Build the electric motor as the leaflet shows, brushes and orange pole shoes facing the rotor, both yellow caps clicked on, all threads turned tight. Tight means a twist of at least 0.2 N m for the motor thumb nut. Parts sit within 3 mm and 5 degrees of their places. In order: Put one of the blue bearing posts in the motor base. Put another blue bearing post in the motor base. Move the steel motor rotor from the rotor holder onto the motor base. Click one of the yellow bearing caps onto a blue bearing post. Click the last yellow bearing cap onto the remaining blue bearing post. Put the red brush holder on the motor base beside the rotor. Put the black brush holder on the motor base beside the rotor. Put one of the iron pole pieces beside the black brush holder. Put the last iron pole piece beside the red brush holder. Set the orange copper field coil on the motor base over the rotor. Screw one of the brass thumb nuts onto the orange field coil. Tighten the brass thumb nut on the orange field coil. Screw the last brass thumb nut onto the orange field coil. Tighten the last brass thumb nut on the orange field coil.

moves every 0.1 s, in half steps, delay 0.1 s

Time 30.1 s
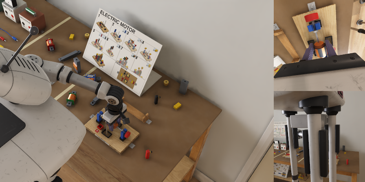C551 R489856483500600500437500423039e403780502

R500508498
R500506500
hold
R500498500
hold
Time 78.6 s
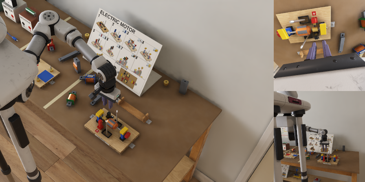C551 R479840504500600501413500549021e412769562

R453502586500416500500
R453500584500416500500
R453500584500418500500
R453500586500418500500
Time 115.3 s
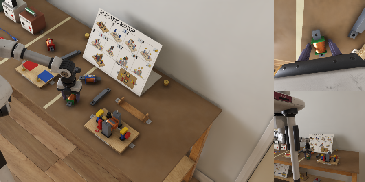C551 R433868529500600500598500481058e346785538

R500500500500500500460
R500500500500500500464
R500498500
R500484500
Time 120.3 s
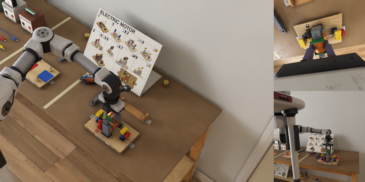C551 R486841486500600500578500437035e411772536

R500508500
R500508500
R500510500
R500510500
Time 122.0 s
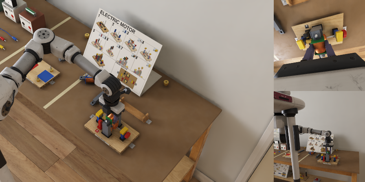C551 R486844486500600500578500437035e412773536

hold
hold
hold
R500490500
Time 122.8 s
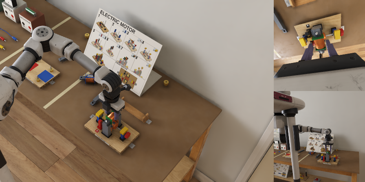C551 R486836486500600500578500437043e411770536

R500434500
R500460500
R500482500
R500496500
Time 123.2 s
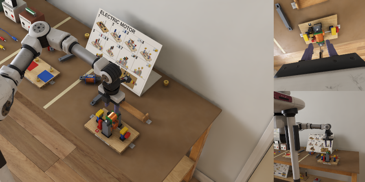C551 R486824486500600500578500437043e410763535

hold
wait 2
B501499500
B507495500
B519486500
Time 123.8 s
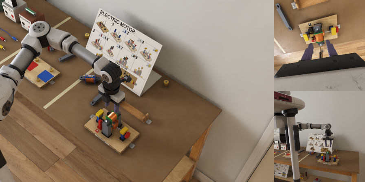C551 R486824486500600500578500437043e410763535

B532476500
B542469500
B546466500
B544468500
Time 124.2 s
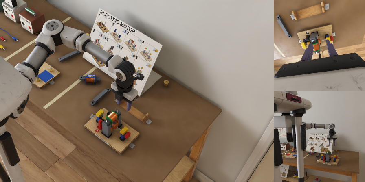C551 R499824490500600500578500437043e424763539

B537473500
B525482500
hold
hold
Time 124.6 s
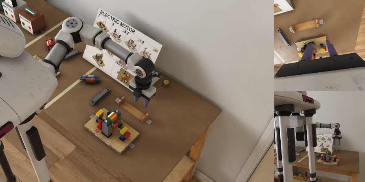C551 R519825495500600500578500437043e442763543

hold
hold
hold
hold
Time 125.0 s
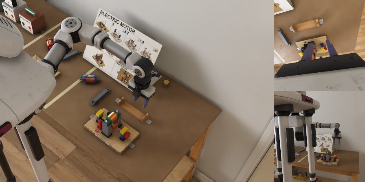C551 R518824495500600500578500437043e442763543

hold
R514500519506494499505
R530500544512488497500
R548500572520480494500
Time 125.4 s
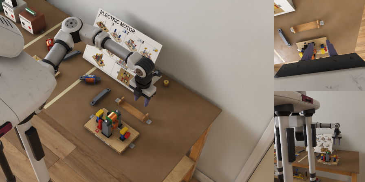C551 R519824497500600503579501439043e443763543

R562498591525474492500
R571498604529470489500
R573500606529470487500
R573506608529470487500
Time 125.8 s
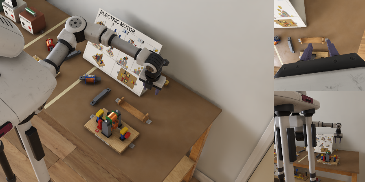C551 R532824516503598520589506455048e447759541

R571514608529472485500
R567528607527476484500
R563546601525478484500
R554566592521482486500
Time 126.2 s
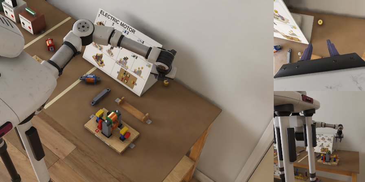C551 R545828538506592539596504474048e454760537

R543582581515486489500
R530594564509492493500
R518598549506496496500
R511584531
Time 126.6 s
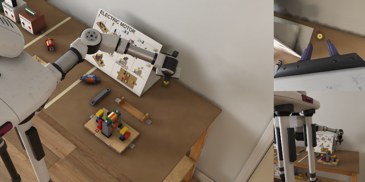C551 R552842552508587548599501483048e461770534

R506560520502500498500
R503532508
hold
hold
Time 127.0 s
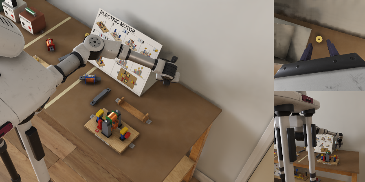C551 R554855557508587549599500484048e463778533

hold
R501512510
R500526518
R500536522
R502538520
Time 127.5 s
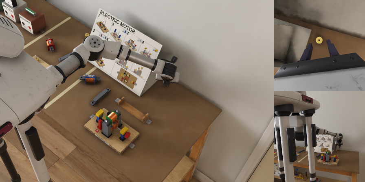C551 R554857558508587549599500483048e463779533

R504534518
R503526516
R501516510
hold
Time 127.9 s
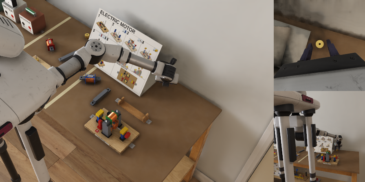C551 R554865562508587549599500483048e464784532

hold
R500498498500500500460
R500498500500500500460
R500500500500500500460
hold
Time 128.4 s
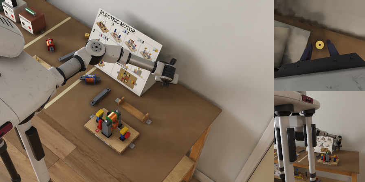C551 R554865563508587549599500483048e464784532

R500500500500500500460
R500500500500500500470
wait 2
R500498498
R499486492
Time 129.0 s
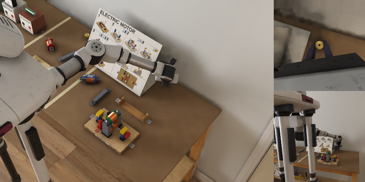C551 R554865563508587549599500483026e464784532

R499474486
R498466482
R496470482
R497482490
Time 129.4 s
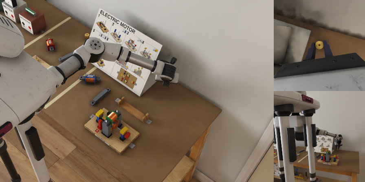C551 R554860560509587549599500483026e464781533

hold
R500500500
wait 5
R498500498
hold
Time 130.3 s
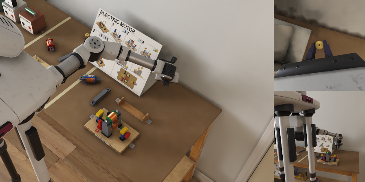C551 R554859559508587549599500483026e463780533

hold
hold
R497478484
R487456465
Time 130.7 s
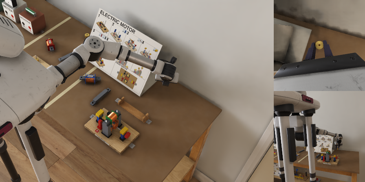C551 R553859559508587549599500483026e463780533

R463444437
R439450415
R419464402
R411478399
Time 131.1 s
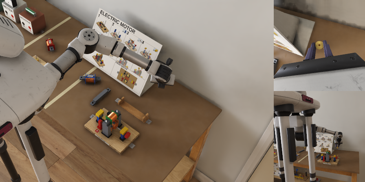C551 R545848545509586549599499483026e458772537

R407490402
R410496407
R427500424
R447500446
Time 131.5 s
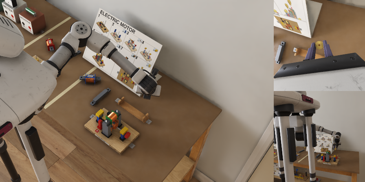C551 R527846525509586550599499483026e450766540

R474500472
hold
hold
R500500500
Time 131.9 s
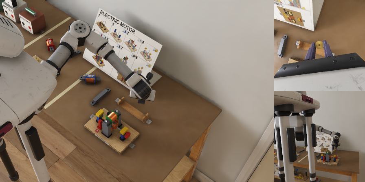C551 R522846520508587549599500483026e449765541

hold
B500504500
B500510500
B500517500
B500524500
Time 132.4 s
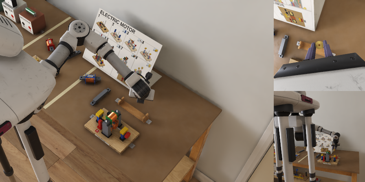C551 R521846521508587549599500483026e448765542

R498500500 B500530500
B501535499
B501539499
B501541499
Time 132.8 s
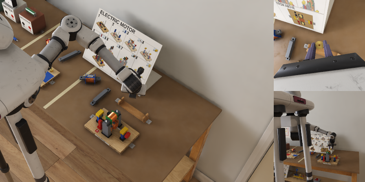C551 R511846529508587549599500483026e439765549

B501543500
B501543500
B501542500
B500539500
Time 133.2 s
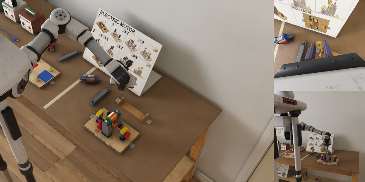C551 R497846541508587549599500483026e426765560

B500535500
B500530500
B501524499
B501518499
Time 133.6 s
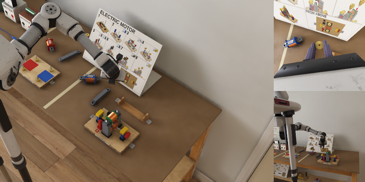C551 R488846548508587549599500483026e414765570

B500511500
hold
hold
hold
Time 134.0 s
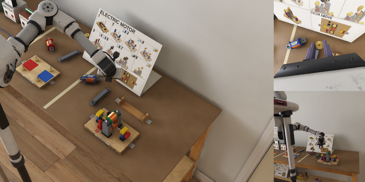C551 R484846552508587549599500483026e410765573

hold
hold
hold
hold
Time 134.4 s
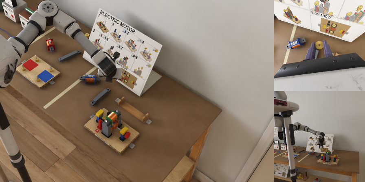C551 R484846552508587549599500483026e411765573

R497474488
R496448472500502500500
R497422444498508500500
R499414418498516502500
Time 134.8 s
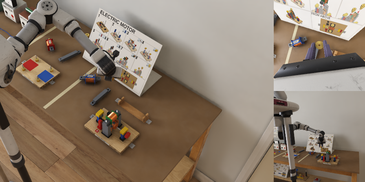C551 R483840548509587549598500482026e411763572

R503424391498528502500
R509446373496540502500
R514470362496548500500
R518488360498552500500
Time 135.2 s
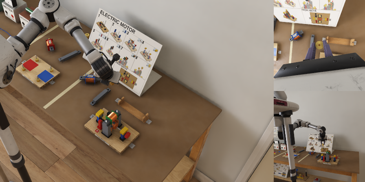C551 R485826525518588544592500461026e416755567

R520500362502556498500
R521506368502554498500
R520516402502542498500
R519522440502526498500
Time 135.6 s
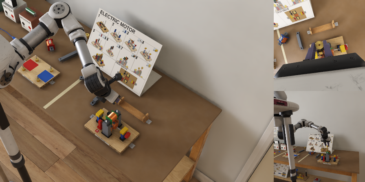C551 R489826498534587535571500430026e429755557

R512516475502512498500
R505506492
hold
hold
hold
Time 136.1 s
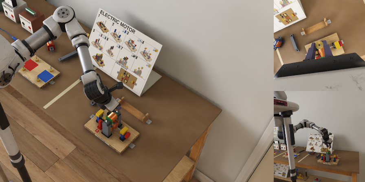C551 R492829493538586533565500424026e434756553

hold
R502498502
hold
hold
hold
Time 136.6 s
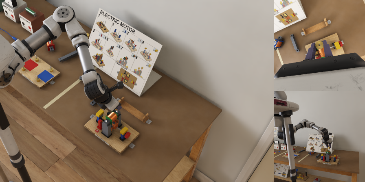C551 R492828493538586533566500424026e434756553

R500502500
R500506502
R502510504
R503512506
R502512504
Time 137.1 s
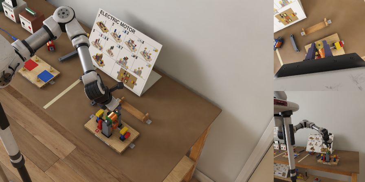C551 R492829494538586533566500424026e434757554

R500510502
R500510500
R500510498
R500510498
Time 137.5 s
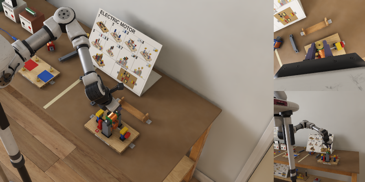C551 R492832494538586533566500424026e434758554

R500510500
R500512500
R500512500
R500508500
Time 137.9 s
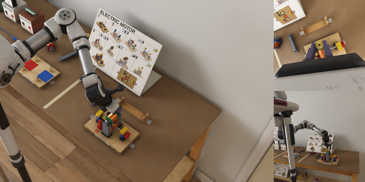C551 R492834494537587533566501424026e435759554

hold
hold
R500504500
R500502500498500500510
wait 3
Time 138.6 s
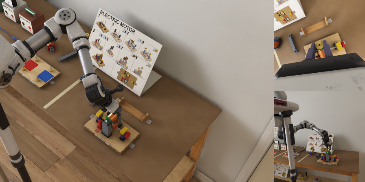C551 R492834494538586533565500424025e435759554

hold
hold
R500500500498500502500
R500502500491500513500
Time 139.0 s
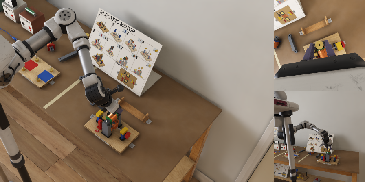C551 R492834494538586533566500424035e434760554

R500504500482500522500
R498504500476500528500
R498504500474500530500
R498504500474500530500
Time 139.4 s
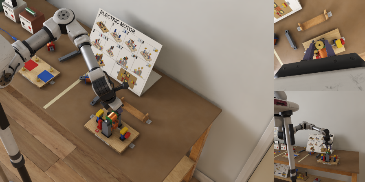C551 R492835494524595521566500424035e432762557

R498504498474500530500
R498502498474500528500
R498502500478500524500
R500502500485500515500
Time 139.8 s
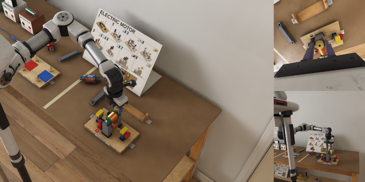C551 R492835494504600503566500424035e431768559

hold
hold
R498500500500500500464
hold
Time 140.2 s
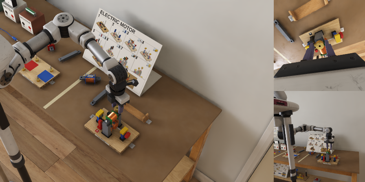C551 R492836494500600499566499425035e431771560

R500500500
hold
hold
hold
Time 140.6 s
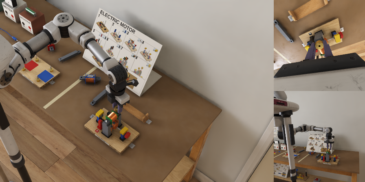C551 R492836494500600498566499424026e431771560

hold
hold
R498502502502546500500
R498502502502592500500
R498502502502618500500
